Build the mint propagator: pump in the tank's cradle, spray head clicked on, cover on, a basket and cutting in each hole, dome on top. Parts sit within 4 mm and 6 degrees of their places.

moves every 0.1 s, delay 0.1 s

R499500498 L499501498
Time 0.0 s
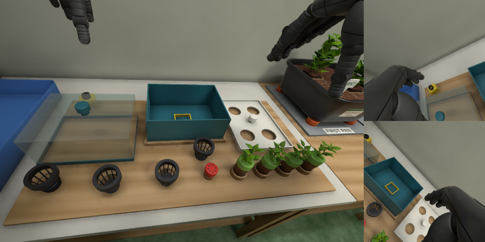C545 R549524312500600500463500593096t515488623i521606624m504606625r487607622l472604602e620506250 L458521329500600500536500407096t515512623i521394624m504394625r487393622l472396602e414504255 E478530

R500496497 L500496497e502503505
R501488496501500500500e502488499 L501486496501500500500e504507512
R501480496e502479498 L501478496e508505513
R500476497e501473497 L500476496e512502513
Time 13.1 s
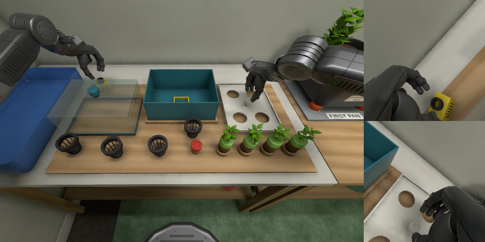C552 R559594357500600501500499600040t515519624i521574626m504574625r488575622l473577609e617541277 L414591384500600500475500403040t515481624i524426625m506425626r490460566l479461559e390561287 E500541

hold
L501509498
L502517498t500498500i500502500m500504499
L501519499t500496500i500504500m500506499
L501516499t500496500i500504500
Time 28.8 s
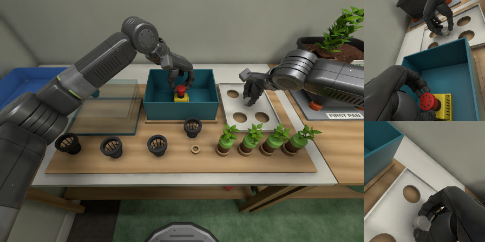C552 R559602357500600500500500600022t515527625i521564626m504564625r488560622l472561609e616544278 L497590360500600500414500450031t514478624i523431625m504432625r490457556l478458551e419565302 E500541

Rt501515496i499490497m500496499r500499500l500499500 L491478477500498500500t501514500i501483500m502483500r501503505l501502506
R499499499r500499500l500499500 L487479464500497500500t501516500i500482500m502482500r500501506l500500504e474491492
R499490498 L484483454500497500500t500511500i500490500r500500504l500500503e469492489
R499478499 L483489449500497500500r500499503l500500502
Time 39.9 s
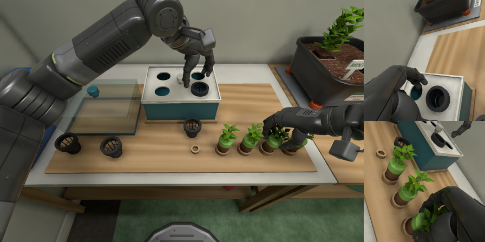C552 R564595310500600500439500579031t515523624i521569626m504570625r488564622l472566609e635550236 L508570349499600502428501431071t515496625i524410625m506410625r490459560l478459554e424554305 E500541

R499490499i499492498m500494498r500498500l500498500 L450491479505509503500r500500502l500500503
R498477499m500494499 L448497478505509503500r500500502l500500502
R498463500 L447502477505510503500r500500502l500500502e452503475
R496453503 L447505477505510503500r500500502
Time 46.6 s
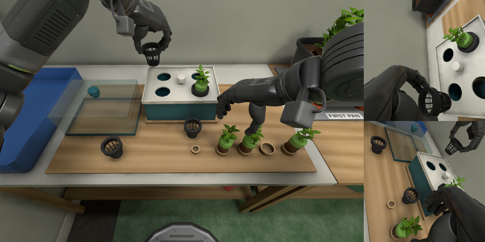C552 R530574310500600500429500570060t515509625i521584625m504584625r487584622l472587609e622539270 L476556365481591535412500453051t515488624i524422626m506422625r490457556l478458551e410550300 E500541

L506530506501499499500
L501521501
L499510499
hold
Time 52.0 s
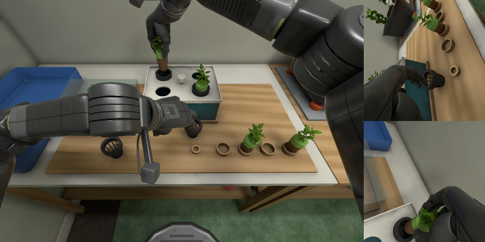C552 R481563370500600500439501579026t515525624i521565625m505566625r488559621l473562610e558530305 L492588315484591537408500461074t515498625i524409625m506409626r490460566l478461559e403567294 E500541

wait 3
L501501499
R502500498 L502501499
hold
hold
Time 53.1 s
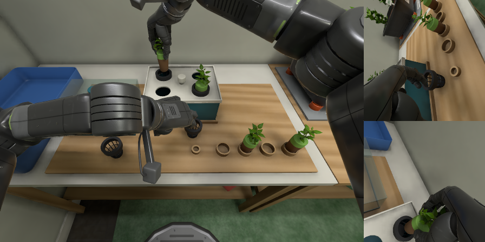C552 R482563370500600500439500579025t515525624i521565625m505566625r488559621l473562610e559530305 L492588315484591537408500461074t515498625i524409625m506409626r490460566l478461559e403567295 E500541

R499514498
R500518498
R501520498
R501520499
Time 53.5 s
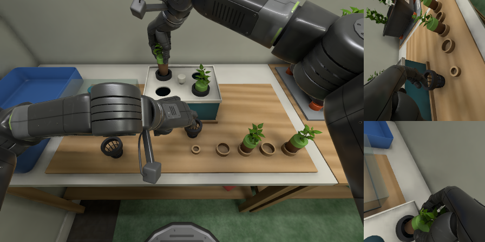C552 R481568370500600500439500579025t515525624i521565625m505566625r488559621l473562610e559533305 L492588315484591537408500461074t515498625i524409625m506409626r490460566l478461559e403567295 E500541

R500519499e502505500
R500517499
R501513499t501508499i500495499m499497500
R502508499t500502500i500499500m500499500
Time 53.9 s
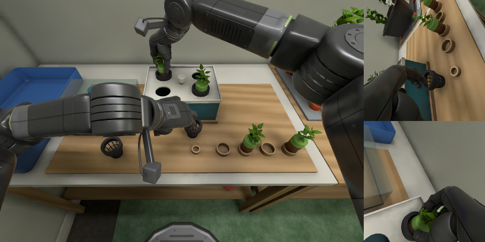C552 R481576370500600500439500579025t515525624i521565625m505566625r488559621l473562610e560536306 L492588315484591537408500461074t515498625i524409625m506409626r490460566l478461559e403567295 E500541

R501504499t500499500i500501500m500501500r500501500l500501500
Rt500499500i500501500r500502500l500502500
Rt500498500i500502500m500502500r500503500l500503500
Rt500498500i500503500m500503500r500503500l500503500
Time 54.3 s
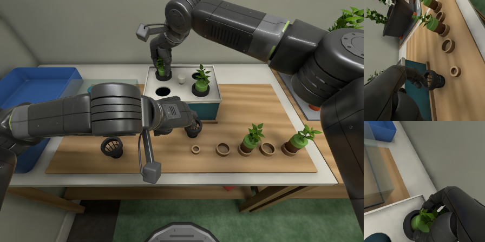C552 R481578370500600500439500579029t514523625i521567626m504567626r488560621l473563610e561537306 L492588315484591537408500461074t515498625i524409625m506409626r490460566l478461559e403568295 E500541

R501498499t500494500i500507500m500506500r500508500l500508500
R501488499t500490500i500512500m500511500r500513500l500514500
R501476498t501489500i500513500m500513500r500518500l499519500
R501462498r500515500l500514499
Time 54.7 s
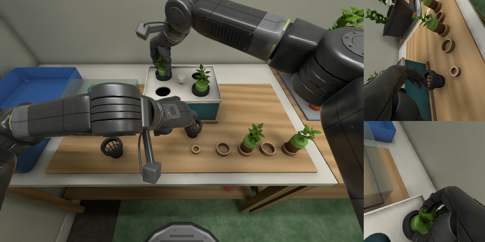C552 R481576370500600500439500579042t514517625i521574626m504574626r487569621l473572610e560536306 L492588315484591537408500461074t515498625i524409625m506409626r490460566l478461559e403567295 E500541

R501454498t500502500i500499500m500499500r500504500l500502499
R504454495501499500500t500499500i500501500m500501500r500504500l501502499e495475494
R509461490501498500500t500498500i500502500m500502500r500503500l500503500
R520469482501496499500l500503500
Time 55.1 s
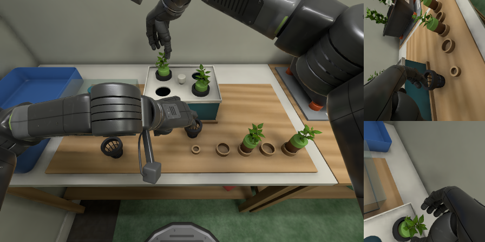C552 R482558369500600500438500579053t515513625i521580626m504581626r487581622l472583609e558528304 L492588315484591537408500461074t515498625i524409625m506409626r490460566l478461559e403567295 E500541

R528480474501494499500l500501500
R536490467502493499500
R540498463502491498500e552499486
R541505462502491498500e552502483
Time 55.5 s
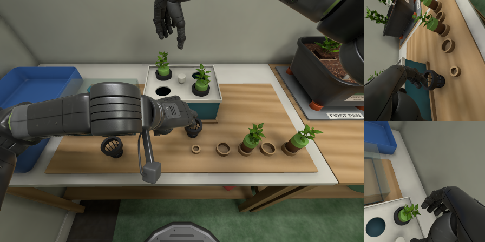C552 R492548360501600503432499574059t515510625i521584626m504584626r487584621l472586609e573523301 L492588315484591537408500461074t515498625i524409625m506409626r490460566l478461559e403567295 E500541

R540510462502491498500
R539515462502491498500
R538516463502491498500
R538518463501491498500
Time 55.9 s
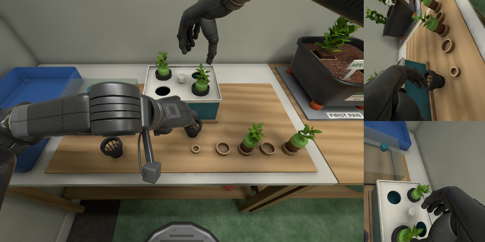C552 R509552344504600508423498564059t515510625i521584626m504584626r487584621l472586609e594526293 L492588315484591537408500461074t515498625i524409625m506409626r490460566l478461559e403567295 E500541

R538519463501491498500 L501501499
R538520463501491498500e539515468 L504501502
R538522464502491498500e538515463 L510501506
R537523465502491498500 L518501512
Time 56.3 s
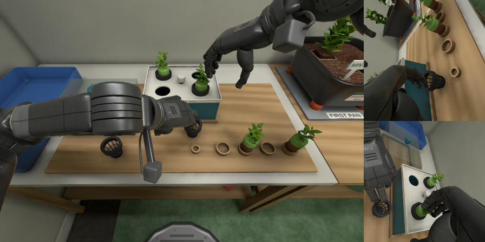C552 R526559329505599511416498553059t515510625i521584626m504584626r487584621l472586609e612534280 L493588316484591537408500461074t515498625i524409625m506409626r490460566l478461559e404567295 E500541

R536523465501491498500 L524502515
R532523468501493498500 L525504516
R527521473501494499500 L523504515
R519516480501495499500 L516505510
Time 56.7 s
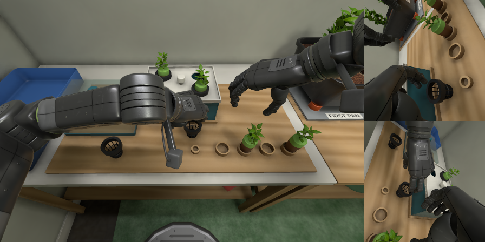C552 R541569316506599515410499543059t515510625i521584626m504584626r487584621l472586609e626542263 L502589322484591537408499461074t515498625i524409625m506409626r490460566l478461559e412568300 E500541

R512512487500497499500 L509505505
L503504503
R500503498
hold
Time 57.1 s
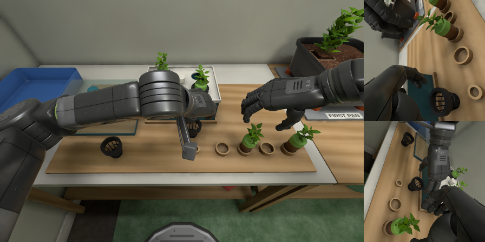C552 R547574310506598516408499538059t515510625i521584626m504584626r487584621l472586609e630545254 L507591326484591537408500461074t515498625i524409625m506409626r490460566l478461559e417569301 E500541

hold
R500500499 L499500498
hold
L499505499
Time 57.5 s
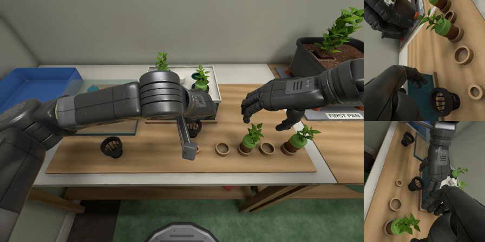C552 R547574310506599516408500538059t515510625i521584626m504584626r487584621l472586609e630545254 L507591326484591537408500461074t515498625i524409625m506409626r490460566l478461559e417569301 E500541

L499514499
L499519499500501500500
L499518499i500501500
L499512499t500496500i500505500m500505500
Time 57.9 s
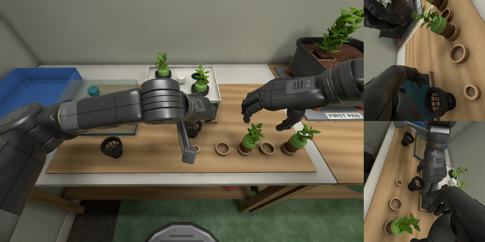C552 R547574310506599516408499538059t515510625i521584626m504584626r487584621l472586609e630545254 L507595326484591537408500462074t515498625i524409625m506409626r490460566l478461559e416572300 E500541

L499507499
Lt500496500i500505500m500505500
Lt500496500i500505500m500505500
Lt500496500i500505500m500505500
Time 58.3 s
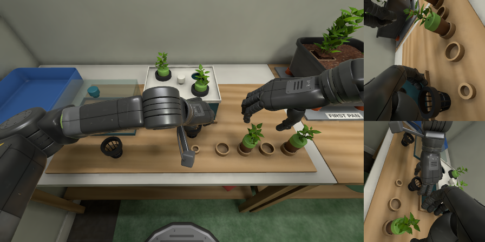C552 R547574310506599516408499538059t515510625i521584626m504584626r487584621l472586609e630545254 L507599326484591537408500462066t515494625i524414625m506414626r490460566l478461559e416573299 E500541

Lt500496500i500505500m500505500
Lt500496500i500505500m500505500
Lt500496500i500505500m500506500
L499495499t500501500i500505500m500506500
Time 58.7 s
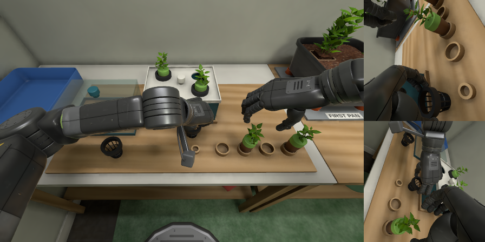C552 R547574310506599516408499538059t515510625i521584626m504584626r487584621l472586609e630545254 L507599326484591537408500462055t515490625i524420625m506420626r490460566l478461559e416573299 E500541

L499485499t500498500i500501500m500501499
L499473499t501492500i499501500m500501499r500500498l501500499
L499461499t501486499i499502500m500503499r500500497l501499497
L497454502501499500500i499504499m500505499
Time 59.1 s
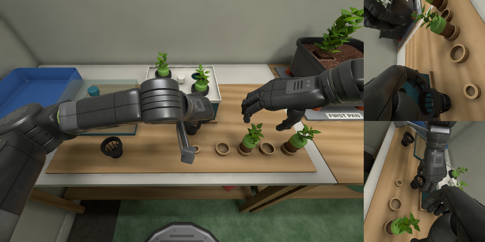C552 R547574310506599516408500538059t515510625i521584626m504584626r487584621l472586609e630545254 L507592325484591537408500462053t515490625i524422625m506422625r490460566l478461559e416570301 E500541

L494452505500498500500t500488499i500507499m500507499r500500497l501500497e504466507
L488454511500496500500i500508499r500500497l501500498e499467504
L482459517500495500500l500500498e496472501
L476466523500493500500t500488499r500500497l500500498e491478499
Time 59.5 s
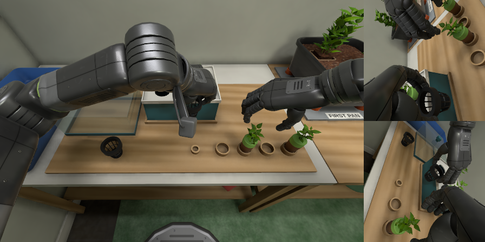C552 R547574310506599516408499538059t515510625i521584626m504584626r487584621l472586609e630545254 L504572328483591537409500459051t515488625i524422625m506422625r490460562l479461555e417558303 E500541

L471476528500491500500
L467487533500490500500r500499497l500499498
L466498534500490500500
L470509529501491500500
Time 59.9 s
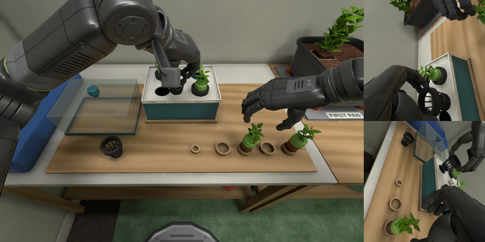C552 R547573310506599516408499538059t515510625i521584626m504584626r487584621l472586609e630545254 L493561340479591535414500448051t515488625i524423625m506422626r490460559l479460553e412551302 E500541

L477517522501493500500r500499498l500499499
L485520514501495500500
L492519506
L497513500t501488499r500499499l500499499
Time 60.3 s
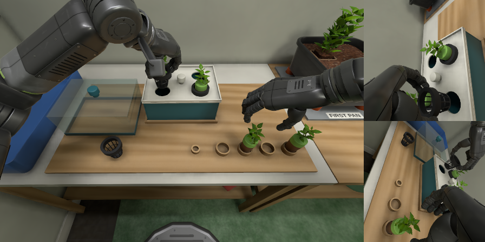C552 R547573309506599516408499538059t515510625i521584626m504584626r487584621l472586609e631545254 L483566350475591532420500439051t515488625i524423625m506422626r490458557l478459552e407555299 E500541

L499506499
hold
hold
hold
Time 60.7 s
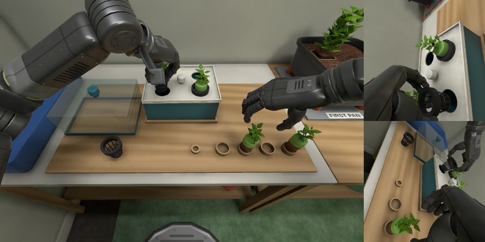C552 R547573309506599516408499538059t515510625i521584626m504584626r487584621l472586609e631545254 L482570350475591533421500439051t515488625i524423625m506422626r490458556l478458551e406557299 E500541

hold
hold
L498500498
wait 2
R499502499 L499501499
R499510499 L500508500
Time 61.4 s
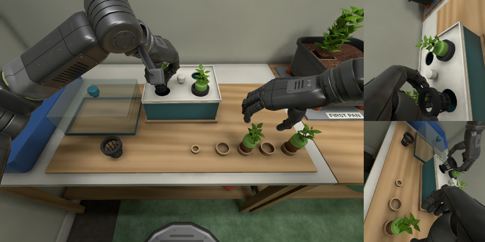C552 R547573310506599516408499538059t515510625i521584626m504584626r487584621l472586609e631545254 L482570350475591533421500439051t515488625i524423625m506422626r490458556l478458551e406557299 E500541

R499520499 L500516500
R499527499500499500500 L500521500
R499529499 L500522499
R499530499 L499520499
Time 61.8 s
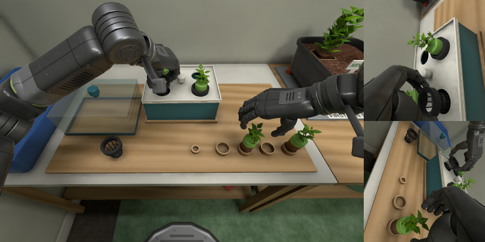C552 R547582310506599516407500538059t515510625i521584626m504584626r487584621l472586609e631547253 L482576351475591533421500439051t515488625i524423625m506422626r490458556l478458551e406560298 E500541

R499530499t500502500i500498500m500497500r500497500l500497500e501503497 L499517499500500500500t501491499i499505500m500505499
R499526499t500507500i500493500m500491500r500492500l500491500 L499510499t500497500i500502500m500502500
R499519499t500511500i500489500m500488500r500488500l500488500 L499505499t500501500i500499500m500499500
R499512499t500511500i500488500m500487500r500488500l500488500 Lt500501500i500498500m500498500
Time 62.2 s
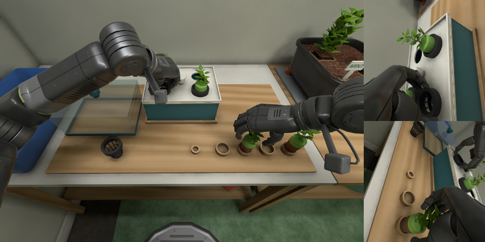C552 R547594310506599516407500538050t515514625i521579626m504578626r487579622l472580609e632550252 L483582351475591533421501439052t515490625i524423625m506422626r490458556l478458551e405564297 E500541

R499505499t500511500i500487500m500489500r500488500l500489500 L498503499t500501500i501497500m500498500
Rt500510500i500493500m500494500r500495500l500495500 L498493499t500501500i501496500m500497500
Rt500501499i500498499m500499499r500494500l500495500 L498481499t500504500i501491500m500493500r500501502l500501501
R500501499t501506498i500497498m500498498 L498469498499499500500i500492500m500492500r500503503l501503503
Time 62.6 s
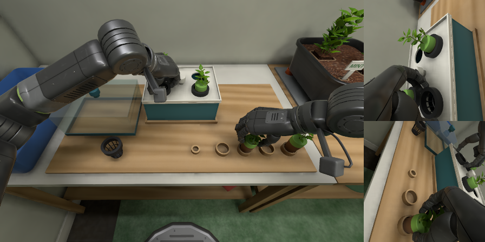C552 R547596310506599516407499538032t515522625i521569626m504568626r487567622l472568609e632551251 L482579351475591533421500439058t515492625i524419625m506419626r490458556l478458551e405563297 E500541

Rt501510497i500494498m500497498 L496463495t500501500i499496500m500496500r500501506l501503504
Rt501512498 L489467487497499498500t500504500i499494500m500494500r500501504l501501505e494478499
R499498499t501512498i499493499m500496499r500499500l500499500 L481474477495498496500l500500503
R498489499r500498500l500498500 L471486468494497494500r500500502l500500502
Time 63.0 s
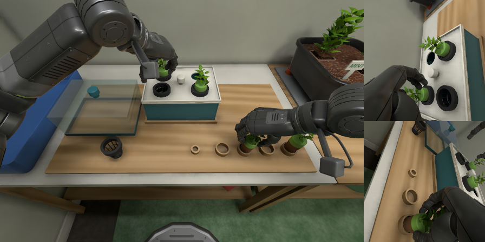C552 R547596310506599516407499538030t515523624i521569625m504568625r487563622l472566609e631551251 L479566347477593529422500438070t515496625i524411625m507411626r490460561l479461556e405555298 E500541

R497477500i500492499m500495499 L466495462492497492500i500499500r500500502l500500502
R494463502i500492498 L463504459491497492500r500500502
R489453506500499499500 L463511458490496492500r500500502l500500502
R480452512500498499500 L464518460491496493500r500500502
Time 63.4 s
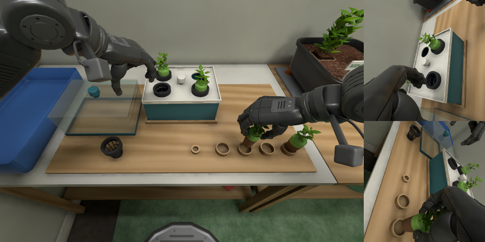C552 R546584310506599516407499538028t515524624i521567625m504567625r487561622l472564609e631548253 L466564331486597518424501434074t515498625i524409625m507409626r490460564l478461558e391556289 E500541

R471457517500497500500e479479541 L466524462491497493500r500500502l501500501
R464465521500496500500e472477545 L468530465491497493500
R460469524500495500500e468478545 L471535467492497494500
R457475525500495500500t500511498i500493499m500496500r500499500l500499500e464480543 L478537474494498495500
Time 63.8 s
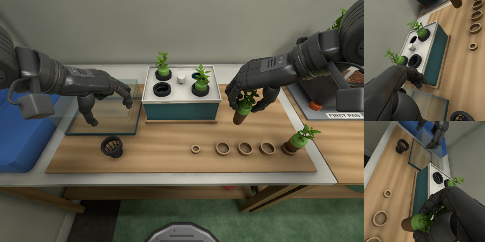C552 R533566318506599516405500533027t515525624i521566625m504566625r487561622l472564609e623540269 L452574315496600505428501431074t515498625i524409625m507409626r490460566l479461559e375562270 E500541

R456479526501495500500 L484538481496498497500
R455485527501495500500 L491532489498499498500
R455487529501495501500 L497522495499500499500
R454491529500495501500 L500512498
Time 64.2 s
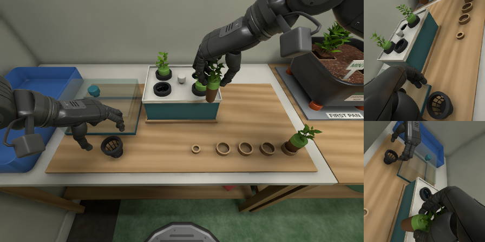C552 R514557330505599516403500525026t515525624i521566626m504566626r487561622l472563609e606533287 L447588308500600501429500429074t515498625i524409625m507409626r490460566l479461559e366563252 E500541

R454495529500494500500e452492527
R453499528501494500500e451493523
R455503527501495500500e452497519
R461511524501496500500e456503516
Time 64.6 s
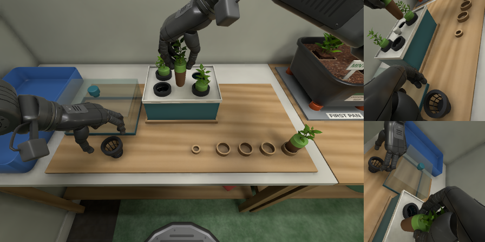C552 R496555341503599516402500518025t515525624i521566626m504566626r487560622l472563609e586530298 L447590307500600500429500429074t515498625i524409625m507409626r490460566l479461559e366563250 E500541

R470517520501496501500e467507511
R483520512
R493518505
R499511501501500500500
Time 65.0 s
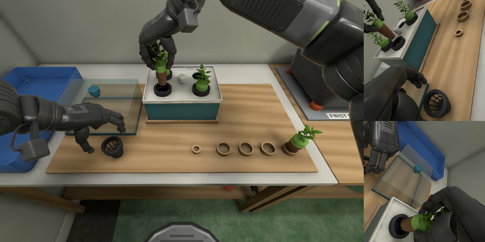C552 R482562350502599516401500513025t515525624i521566626m504565626r487560622l472563609e572533304 L447590307500600500429500429074t515498625i524409625m507409626r490460566l479461559e366564250 E500541

hold
hold
hold
Rt502510498i499493498m500496498r500499500l500499500
